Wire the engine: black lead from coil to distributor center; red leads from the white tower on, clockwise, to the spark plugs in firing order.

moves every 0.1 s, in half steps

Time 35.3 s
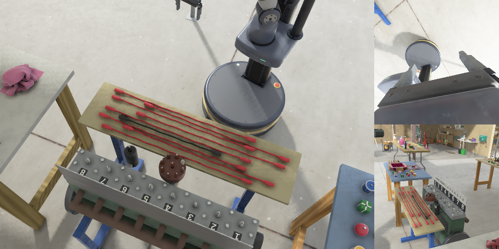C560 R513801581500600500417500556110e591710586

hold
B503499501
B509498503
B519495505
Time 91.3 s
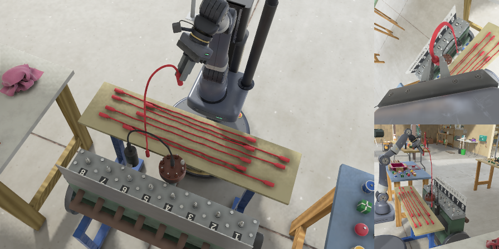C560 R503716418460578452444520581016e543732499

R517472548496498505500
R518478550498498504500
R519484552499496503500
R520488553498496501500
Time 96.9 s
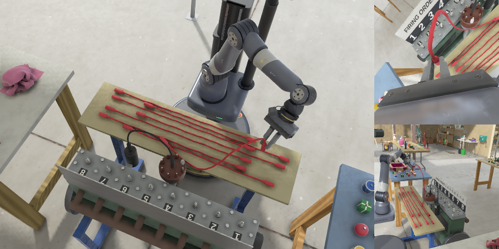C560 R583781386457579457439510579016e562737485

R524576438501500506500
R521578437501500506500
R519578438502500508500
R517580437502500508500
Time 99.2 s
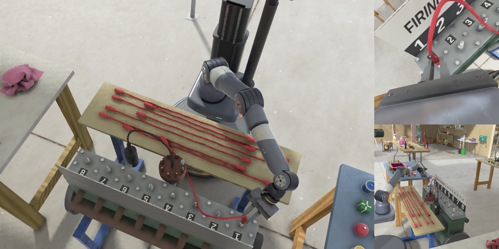C560 R568826331448575460439500579016e572777435

hold
hold
hold
R499504503
R500512504
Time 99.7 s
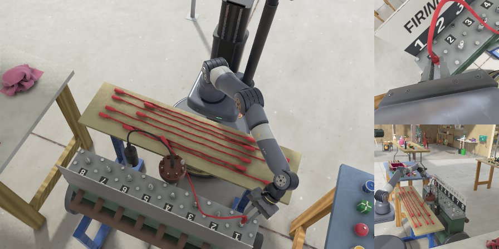C560 R568827332448575460439500579016e572777435

R502518503
R501518502
R499520503
R498520504
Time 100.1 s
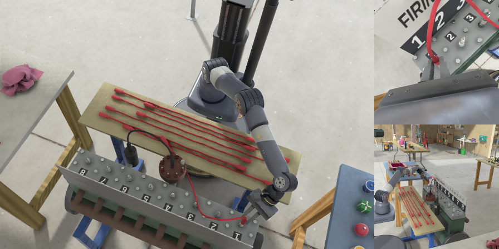C560 R568831332448575460439500579016e572778435

R499520503
R499524503
R499528503
R499534503
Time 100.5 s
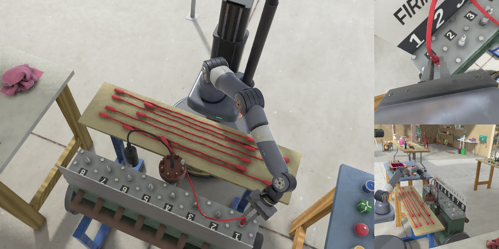C560 R568833332447574459439500579016e572778435

R498532501
R498524501502500496500
R498514501
R498502501
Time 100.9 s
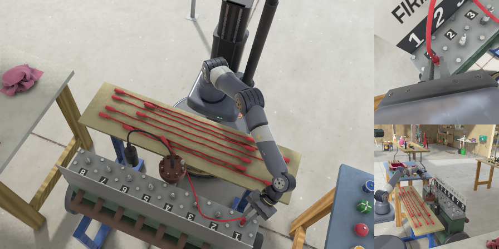C560 R568834332447574458439501579016e572778435

R498496501
R499494503
R499492503
hold
hold
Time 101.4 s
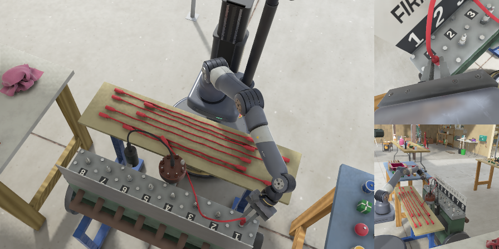C560 R568834332448575460439500579016e572778435

R499494503
R499496503500500500511
hold
R499498503
hold
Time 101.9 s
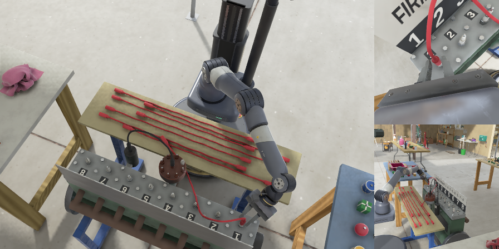C560 R568834332448575460439500579027e572778435

R501498502
R507488508
R515476514
R530460524
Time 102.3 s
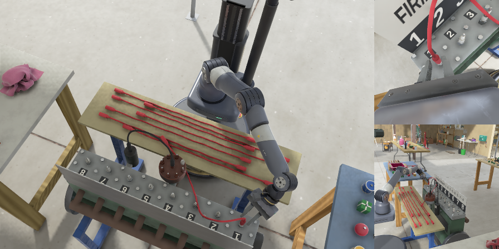C560 R570832333448575460439500579027e573776436

R545452534
R553452555
R558460575
R554474593501500497500
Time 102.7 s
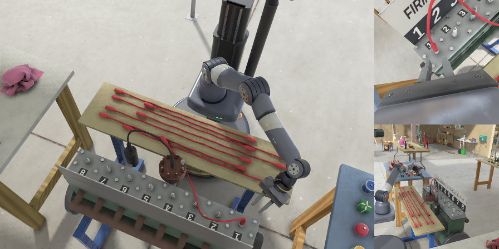C560 R581822344448575459439500579027e577767444

R547490600500500496500
R532496606499498494500
R517498608500496493500
R496498609506490490500
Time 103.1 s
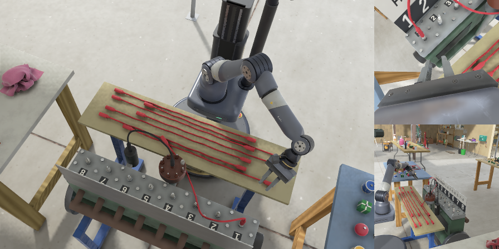C560 R589821366452577458437503578027e576752461

R481500602509482488528
R459502584514474487500
R444502567516470488500
R438502552518470487500
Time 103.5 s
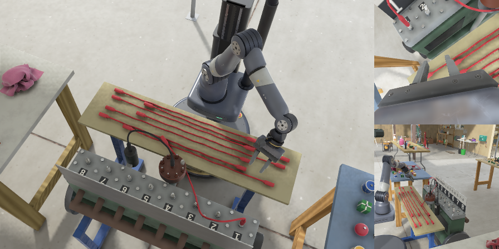C560 R583821383464583457426503568043e564739478

R436502544519468489500
R434502538520468491500
R433502537520468491500
R431502536518468492500
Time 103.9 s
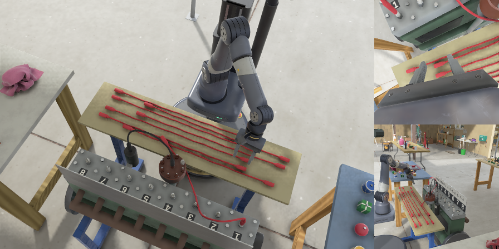C560 R569822393481591463413502548055e554735488

R430502534519468493500
R431502533520466495500
R430504531520466495500
R430504531521468497500
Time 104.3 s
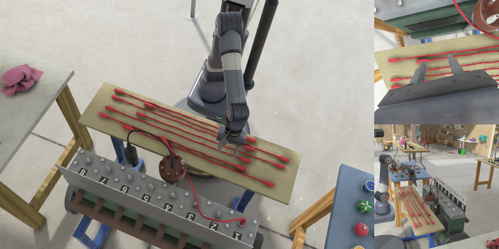C560 R554823400494596473403501525055e548733493

R431504533521468500500
R431506533521466500500
R430506531521468500500
R429506530522468501500
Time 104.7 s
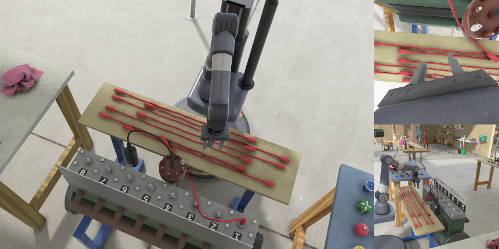C560 R538824407501599489400501499055e545734491

R430506531521468504500
R430508531521466504500
R429510530519466505500
R429514530520468507500
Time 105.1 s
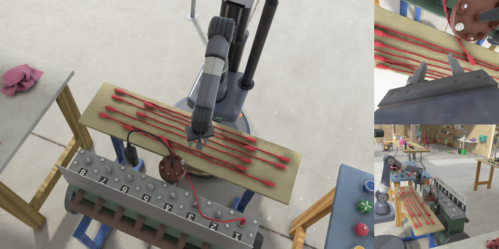C560 R522826414499600505404501474055e541735486

R430516531518468508500
R430520531519468510500
R429524530519468510500
R429528530518468511500
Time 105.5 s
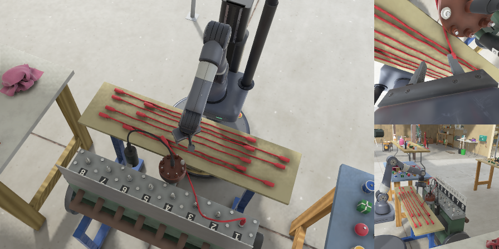C560 R507831420491598518413500451055e537737481

R429530530516468512500
R434528529514470513500
R440524524514472513500
R457516518509480508500
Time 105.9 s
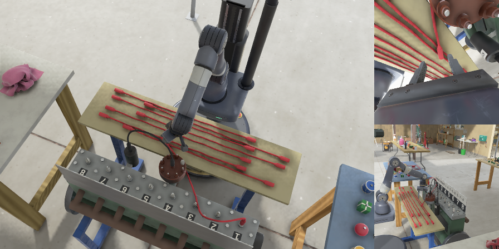C560 R492837426477594525426500433055e533739478

R474510511506488506500
R488504507
hold
hold
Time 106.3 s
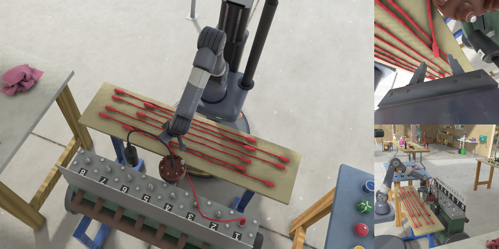C560 R489838427474593527429500429055e532739477

hold
hold
R500500500
R502502499
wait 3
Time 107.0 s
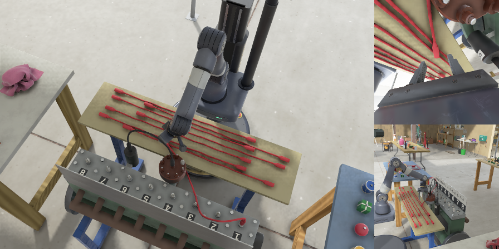C560 R489839427474593527429500429055e532739477

R498500501500504500475
R498502504500508500500
R496508505501516502500
R494518506502522503500
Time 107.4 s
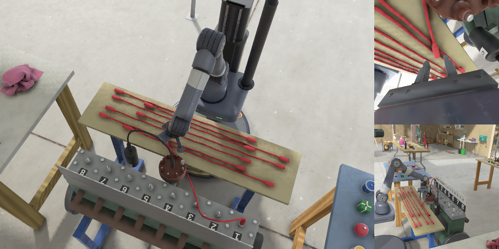C560 R489840427475592529423500436032e532740475

R494534506501518502500
R497546506500510500500
R499542505500504500500
R499530503
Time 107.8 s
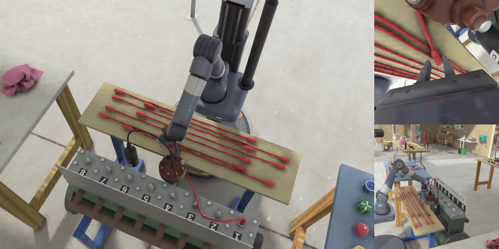C560 R488849428477592531419500441030e529743471

R498520501
R499512503
hold
R501500502
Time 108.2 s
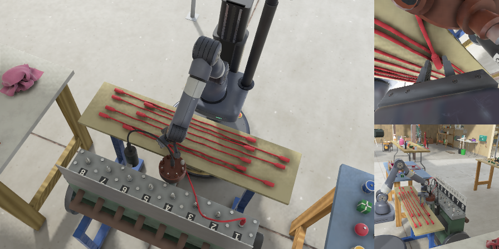C560 R488851428477592531419500441030e528744469

R500500500500500500470
hold
hold
hold
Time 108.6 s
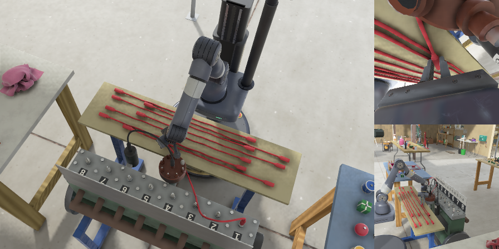C560 R488851428477592531419500441017e528744469

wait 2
R501484502
R501466502499502498500
R500446500494506497500
R499438498489512493500
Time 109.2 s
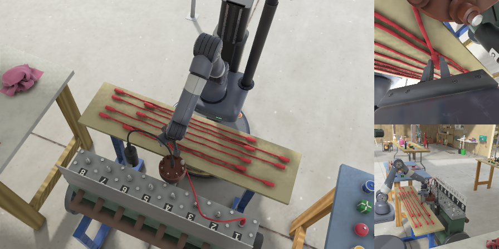C560 R488845428479593530418500443017e529742473

R501448497482518489500
R502464496479522487500
R504476495476524486500
R503482494474524487500
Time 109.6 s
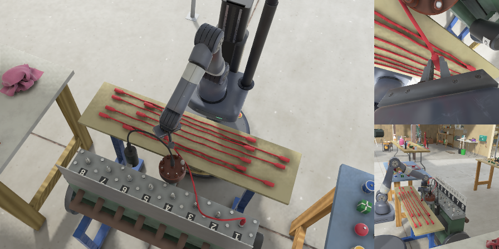C560 R488836427491598518410500456017e530738481

R503484494472526488500
R504482495473526490500
R504480495474526492500
R506478494473526493500
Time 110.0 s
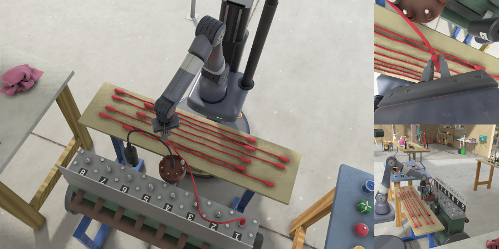C560 R489832426500600499403500474017e532736488

R508480493474526495500
R508478493475526496500
R509478492473526497500
R511478491473528497500
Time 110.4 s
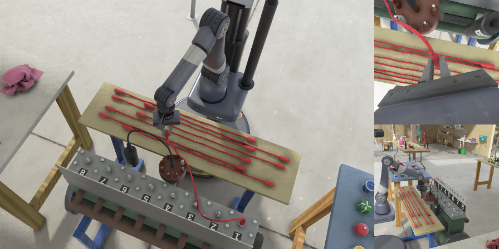C560 R491828424501598479400500493017e536733496

R510480489474528499500
R510480489475528501500
R513478490476528502500
R514478487475528505500
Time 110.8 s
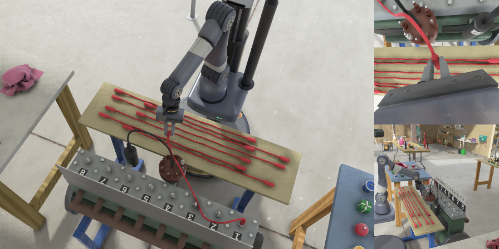C560 R494824422495592462401500515017e542732504

R518480483477528509500
R523484480481528511500
R524488477484528512500
R524492474484526512500
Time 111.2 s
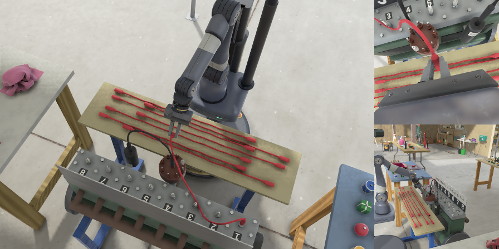C560 R498820417478585451407496536017e547732511

R523496475484524509500
R523496475486522508500
R520498475486520508500
R518498476486520508500
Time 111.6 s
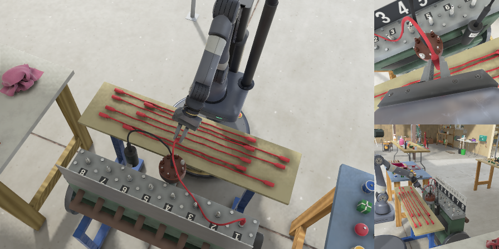C560 R502819412466578448413494549017e547732511

R515498478485518506500
R513500479483518507500
R512500477483518510500
R514498476483516510500
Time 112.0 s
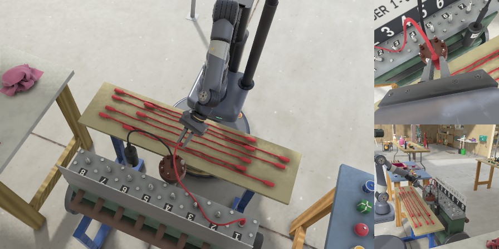C560 R506819407452568445422496563017e546732507

R512500477481516511500
R510502478480518514500
R510504478478518518500
R509506476475518521500
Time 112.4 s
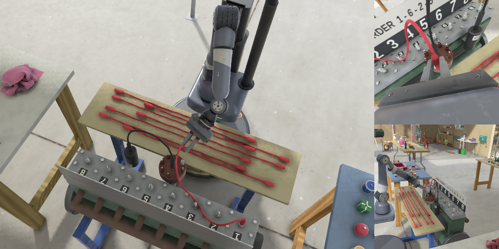C560 R509820402438555443431498573017e547732498

R506506475475514521500
R502506476479512519500
R492506479486508513500
R483504482
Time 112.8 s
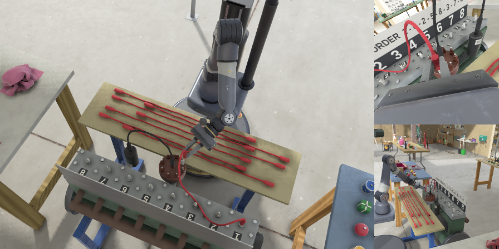C560 R510821397428538443438499578017e549735484

R483502491498502501500
hold
hold
hold
R502486499
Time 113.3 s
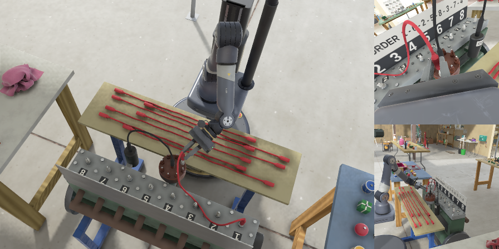C560 R508822395426537443439500579017e548736483

R503472498501500497500
R505448497503500494500
R507428492505500493500
R506412487507500492500
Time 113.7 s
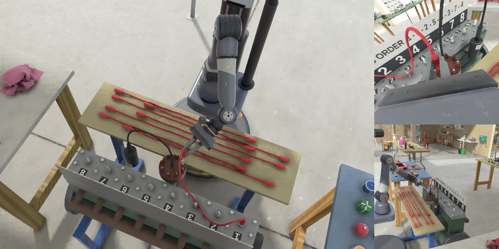C560 R509812394428541444439500579017e548734491

R507408484507500492500
R505404481507500492500
R503408477507500492500
R500416477505500493500
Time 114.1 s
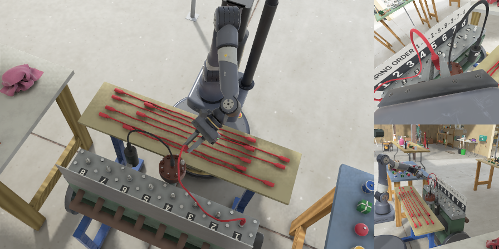C560 R510792390431549447439500579017e547732499

R499430478504498495500
R497452483502498496500
R498470489502500496500
R500484496
